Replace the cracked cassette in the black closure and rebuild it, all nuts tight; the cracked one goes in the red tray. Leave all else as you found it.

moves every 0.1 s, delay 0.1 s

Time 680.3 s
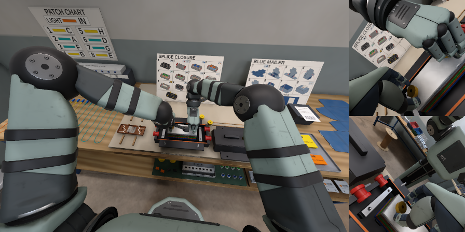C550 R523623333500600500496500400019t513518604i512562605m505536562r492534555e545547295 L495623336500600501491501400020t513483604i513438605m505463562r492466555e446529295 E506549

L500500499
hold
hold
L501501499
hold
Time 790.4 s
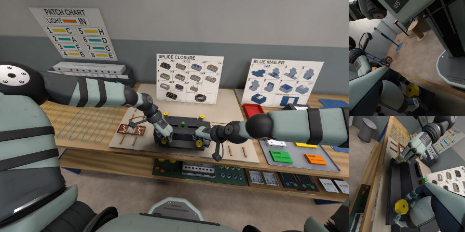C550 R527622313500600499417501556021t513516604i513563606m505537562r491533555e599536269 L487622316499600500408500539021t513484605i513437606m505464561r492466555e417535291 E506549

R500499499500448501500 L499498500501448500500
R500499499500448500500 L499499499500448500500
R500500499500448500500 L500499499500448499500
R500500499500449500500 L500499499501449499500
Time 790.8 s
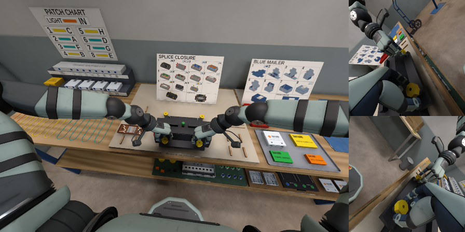C550 R528622313500600500400500493021t513516604i513563606m505537562r491533555e596537274 L487622316499600499404499474021t513484605i513437606m505463562r492466555e411535287 E506549

R500499499500453500500 L500499499501453500500
R500499498500456500500 L501499499500456500500e553472500
R500500498500457500500 L502499498500457499500e562476500
R500500498500458500500 L502499498500458499500
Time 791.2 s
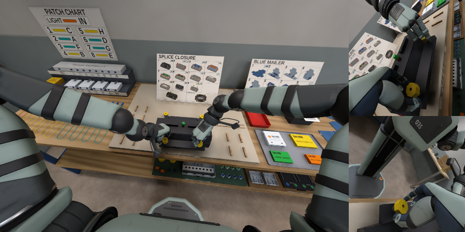C550 R528622313500600500428500431021t513516604i513563606m505537562r491533555e579534283 L487623316499600499442499418021t513484605i513437606m505463562r492466555e425524285 E506549

R499499499500460500500 L501499498500459499500
R499499499500464499500 L501499498500462499500
R500499499500472499500 L501500498500470499500
R500499499500486500500 L500500499500484500500
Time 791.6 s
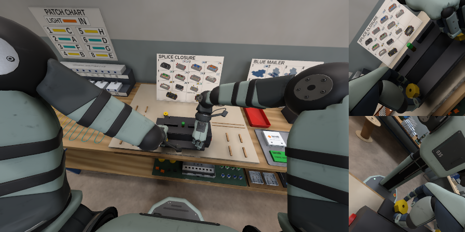C550 R527622313500600500477500403021t513516604i513563606m505537562r491533555e557531286 L487622316500600500497500400021t513484605i513437606m505463562r492466555e453517281 E506549

R500499499500496500500
hold
hold
Rt500503500i500495499 Lt500497500i500505500
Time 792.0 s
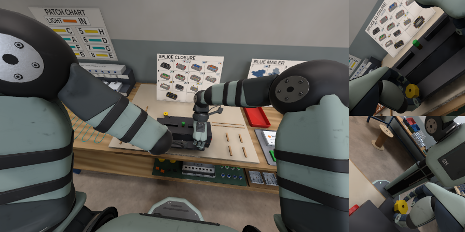C550 R527622313500600500490500401021t513516604i513563606m505537562r491533555e552530286 L487622316500600500511500401021t513484605i513437606m505463562r492466555e458517280 E506549

R499500499t500505500i500493499 L500499499500501500500t500495500i500507500
Ri500494500
R500500499500501500500t499504500i499498500 Lt499495500i500503500
Rt499500500 Lt499496500
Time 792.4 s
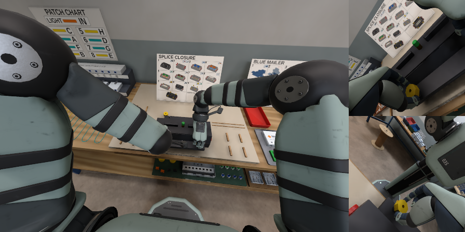C550 R527622313500600500489500401015t513520604i513558606m505537562r491533555e552531286 L487622316500600500510500400015t513480605i513442606m505463562r492466555e458517280 E506549

R500500499500501500500t500505499i501494498m500500499 L500500499500501500500t500497499i501507498
R500500499500503500500t501510497i502489497m500500497r500500498e499501501 L500500499500503500500t501492498i502513497m500500498r500500498
R500500499500507500500t501514496i502486496e505501501 L499500499500507500500t501487496i502517495m500500497
R500500499500520500500m500500497r500500497 L500499499500521500500t501486496r500500497
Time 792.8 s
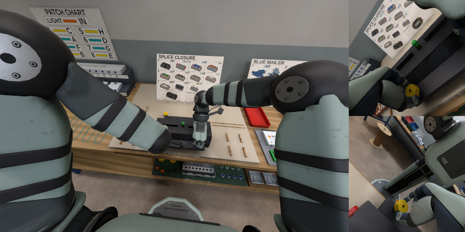C550 R527622313500600500486500401013t513521604i513557605m505537561r491534554e552531286 L487622316500600500507500400013t513479604i513444606m505463561r492466554e457517280 E506549

R500500499501534500500m500500497 L500499499501535500500i502516495m500500497
R500500499500542500500t502512497r500500498 L499499499501541500500r500500498e425519517
R500500499500542500500m500500497r500500498 L499499500501542500500m500500497r500500498
R500499499500542500500r500500498 L499499500500543500500
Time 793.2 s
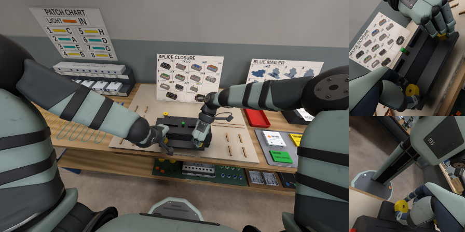C550 R527622313500600500441500419013t512522604i513557605m505537557r491534551e567532285 L487623316500600500460500408013t514479604i513444606m505463557r492466551e438520285 E506549

R500499499500543500500e546507484 L498499500500544501500m500500497r500500498
R500500499500545500500m500500498r500501498 L499499500500546501500
R501500499500548500500 L499499500500549501500t498486496m500500498r500499498
R500500499501551500500 L499499500500552500500
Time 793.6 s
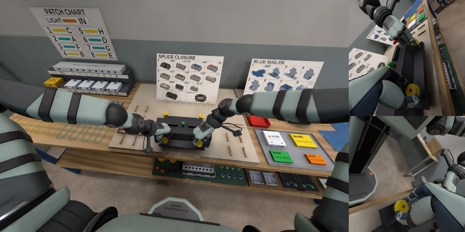C550 R527622313500600500402500478013t512522604i513557605m505537554r491534549e590534276 L488622316499600499409499459013t515479604i513444606m505463554r492466549e410535286 E506549

R500499498501552500500m500501498r500501499 L499500500500553500500
R501499498500551500500 L499500500500553500500m500499499r500499499
R501500499500551500500e502492490 L499500500500553501500
R500500499500551499500 L499500499500552501500
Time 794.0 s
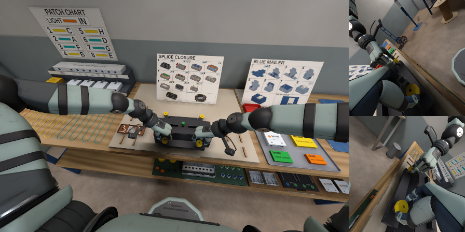C550 R527622313500600500409500542013t512522604i513557605m505538553r491535548e596533270 L488622316501600500403501524013t515478604i513443606m505463553r492465548e413537290 E506549

R500499498500549499500 L500500499500550501500t497487497r500499499
R500499498500546499500e459476507 L500500499500548501500
R500499498501544500500 L500500499500545501500
R500499498501543500500 L500500499500544501500
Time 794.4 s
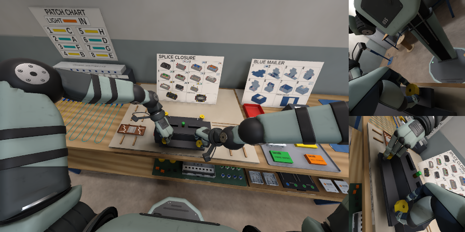C550 R528622313500600499457500590013t512522604i513557605m505538552r491535548e586525270 L488622316501600500442501581013t514478604i513443606m505462553r492464547e430534296 E506549

R500498498500541499500 L500500499501542501500
R499498498500538499500 L500500498501539501500
R500498498500528499500 L501500498500529502500
R500498498500514499500 L501500499500514502500
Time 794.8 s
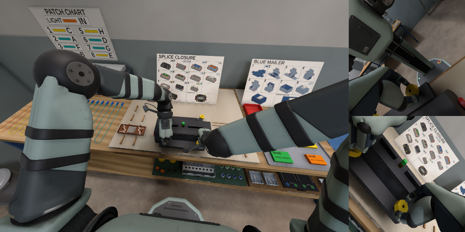C550 R528622312499600500512500599013t512522604i513558605m505538552r491535548e558516270 L488622316501600500495500600013t513478604i513443606m505462553r492464547e452531296 E506549

hold
hold
R500499499500500500500 L500499499500500500500
hold
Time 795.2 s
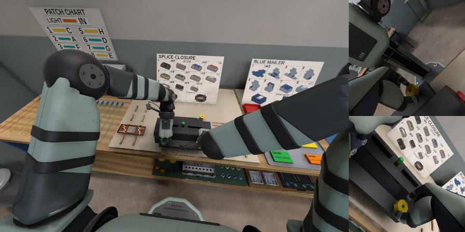C550 R528622312500600500519500598013t513522604i513557605m505538552r491535548e552516270 L488622316501600499501501600013t513478604i513443606m505462553r492464547e457530295 E506549

hold
hold
R500499498t502510498i501488497r500501499 L501500499501500501500t499489497i502515496
Rt501504499i501495499 Lt500495499i501506499
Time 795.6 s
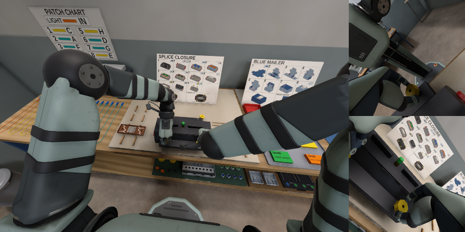C550 R528622312499600500519500598013t513522604i513557605m505538552r491535548e552516270 L487622316501600499501501600013t513478604i513443606m505462553r492464547e457531295 E506549

R500499498500499499500t500499500i501500500r500499500 L501500499t500501500i500499500
Ri501500500r500499501
Rt500499500i500501500 L501500498500499500500t500501500
R500499499500499500500t500499500 L500500498500498500500i500499500
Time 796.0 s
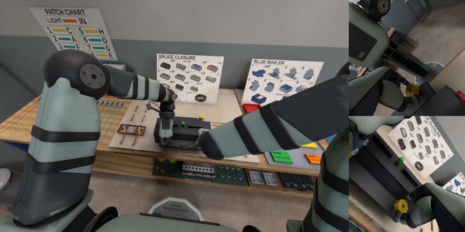C550 R528622312500600500518500598015t513521604i513559605m505538552r491535548e552516270 L488622316500600500501500600015t513480604i513441606m505462553r492464547e457530295 E506549

R500499499500497500500t500498500i500502500 L500500499500497501500t499502500i500498500
R500499499500493500500t500497500i500502500 L500499499500494501500t499505500i500495500m500501502r500501502
R500500499500480500500t500498500 L500499499500480500500i500497500m500500505r500502505
R500500499499466500500t500498500m500499504r500499503 L500499499500465499500t500502500m500500505r500502505
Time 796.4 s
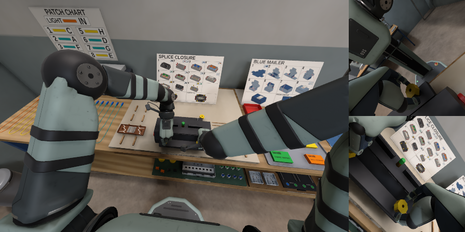C550 R528622312500600500504500600019t513518604i513562605m505538552r491535548e558516270 L488622316500600500487500599021t513484604i513438606m505463555r492465549e452531296 E506549

R501500500499459500500t500498500m500500505r500499505 L499499500500458500500m500500505r500501505
R501500500500458500500m500500505 L499499500500457500500m500500504r500501504
R501500499501456500500m500500505r500500504 L500499500500456500500m500501504
R500500499500454500500m500499504e554533495 L499499499500454500500r500500502
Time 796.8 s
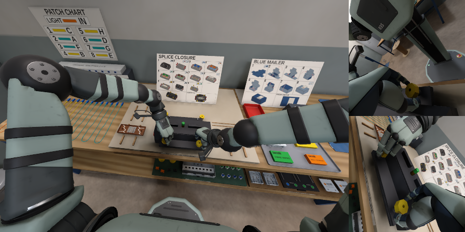C550 R528622312500600500454501589020t513517604i513562605m505537558r491534552e581522270 L488623316500600500438500579021t513484604i513438606m505463560r492466554e435533297 E506549

R499500499500451500500m500499503r500500502 L499498499500451499500
R499500500500450500500m500500502 L498499500500450499500e458507485
R499499500500449501500 L498499500500449500500
R500499500500449501500m500500501 L499499500500449500500
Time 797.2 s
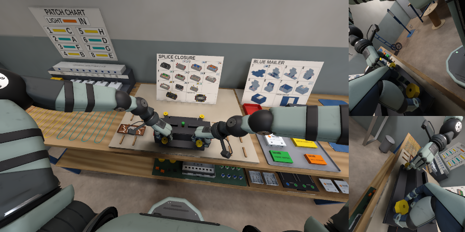C550 R527622313500600500404500530020t513517604i513562605m505537562r491534555e597535270 L487623316500600499401500510021t513484604i513437606m505464562r492466555e413536290 E506549

R500500499500449500500 L500499499501449500500
R500500498500449500500 L500499499501449500500e502490493
R500500498500451500500 L500499499501450499500
R500499499500453500500 L500499499500453499500
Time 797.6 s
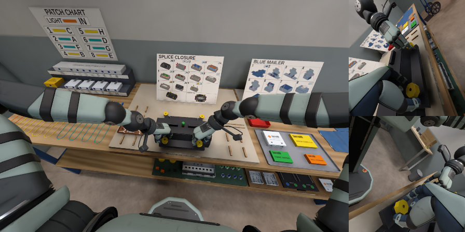C550 R528622313500600500409500459020t513517604i513562605m505536562r491534555e586534279 L487623316500600500419499441021t513484604i513437606m505464562r492466555e414532286 E506549

R500499499500455500500 L501499499500455499500
R500499498500457500500 L502499498500457499500
R500500498500458500500 L502499498500458500500
R500499499500461500500 L502499498500460500500
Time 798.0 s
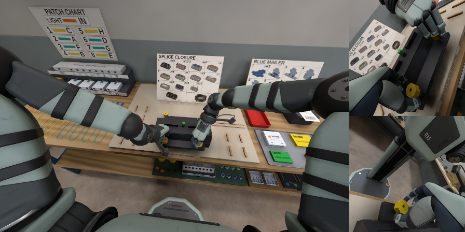C550 R527622313500600500445500417020t513517604i513562605m505536562r491534555e572532284 L487623316500600499462499408021t513484604i513437606m505464562r492466555e432522285 E506549

R500499499500466500500 L501500498500464499500
R499499499500478500500 L500500499501476499500
R499500499
L500499499500498500500
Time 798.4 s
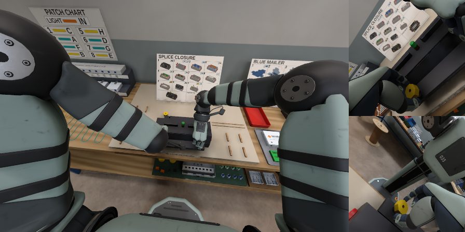C550 R527622313500600500483500401020t513517604i513562605m505536562r491534555e554531286 L487622316500600501504501400021t513484604i513437606m505464562r492466555e456517280 E506549

R500500499500500500500
hold
Ri500499500 Lt500499500i500503500
Rt500504500i500495500 Lt500495500i500506500
Li500507500
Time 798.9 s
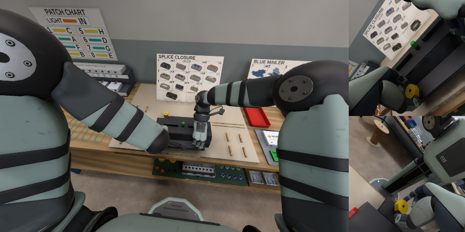C550 R527622313500600500483500401020t513517604i513562605m505536562r491534555e554531286 L487622316500600500504500400020t513484604i513439606m505464562r492466555e457516280 E506549

Rt500504500i500495500 Lt500495500i500507499
R500500498t500503501i500499500 Lt500496500i500502499
R500500498500501500500t500499500i500498499 L499500498500501500500t500498500i501506499
Rt500504499i500494498 Lt500493498i501511497m500500499r500500499
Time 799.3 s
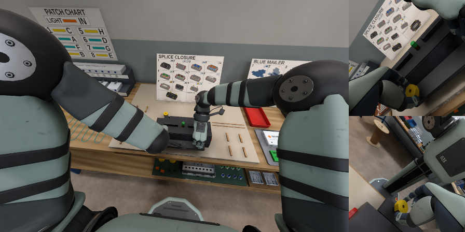C550 R527622312500600500483500401015t513520605i513558606m505536562r491534555e554531286 L487622316500600500504500400014t513480605i512442606m505464562r492466555e457516280 E506549

R500499499500503500500t501510497i501489497m500500498r500500498 L500500499500502500500t501488497i502517496m500500497r500500497
R500499499501505499500t501514496i502486496m500500497 L500500499500505500500t501487496i502517495
R500499499501517499500t501513497r500500498 L499499499500517500500m500500497
R500499499500532500500m500500497r500500498 L499499499500532500500t501487496m500500497r500500498
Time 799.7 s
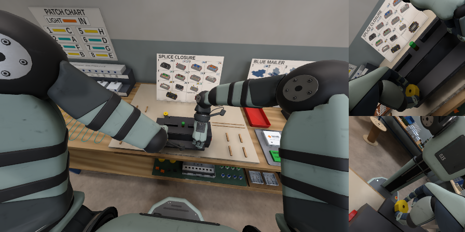C550 R527622312501600500477500403013t512521604i513556605m505537560r491534553e555531286 L487622316500600500497500400012t513479604i512444606m505464559r492466553e455517280 E506549

R500500499500540501500r500500498e555510497 L499499499500541500500r500500498
R500499499500542500500m500500497r500500498 L499499499500543501500m500500497r500500498
R500499499500543500500t503513497r500500498 L498499500501543501500e427534508
R500499499500544500500 L499499500500545500500t499487497m500500497r500500498
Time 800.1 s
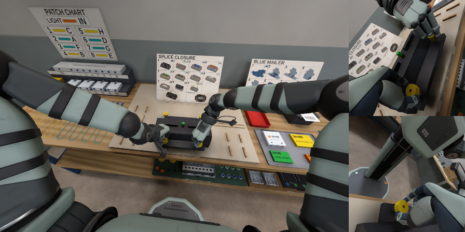C550 R527622312500600500422500437013t512521604i513556605m505537556r491534551e580534282 L487623316499600500437499422012t515479604i512444606m505464555r492466550e422526286 E506549

R500499499500546500500m500500498r500501498 L499499500500547500500
R501499499500548500500 L499499500500549500500
R501499498500550500500 L499500500500551500500t497487496m500499499r500499498
R501500498500550500500i501487497m500501498r500501498 L499500500500551500500
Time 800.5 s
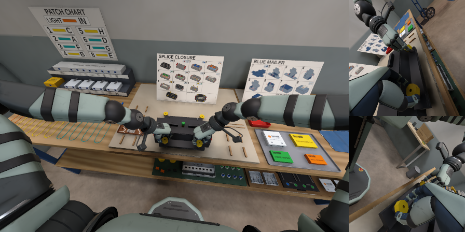C550 R527622313500600500400500492013t512521604i513557605m505537555r491535549e592535276 L488622316500600500404500472012t515479604i512444606m505464554r492466549e411534286 E506549

R500500498500550500500 L499500500500551500500
R500499498500551499500 L499500500500552501500
R500499499500550499500e486484498 L499500500500551501500t497488497m500499500r500499499
R500499499501547499500 L500500499500548501500
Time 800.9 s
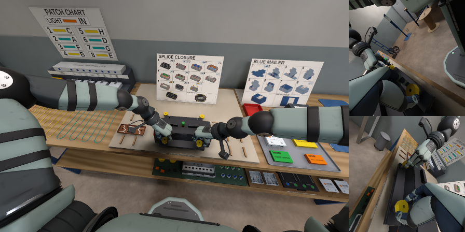C550 R527622313500600499420500561013t512522604i512557605m505538553r491536547e597533269 L488622316500600500410500544013t514478604i512443606m505463553r492465547e417536292 E506549

R500499498501545499500 L500500499500546501500
R500499498500543499500 L500500499500545501500
R500499498500543499500 L500500499500544501500
R500498498500541499500 L500500499500541501500
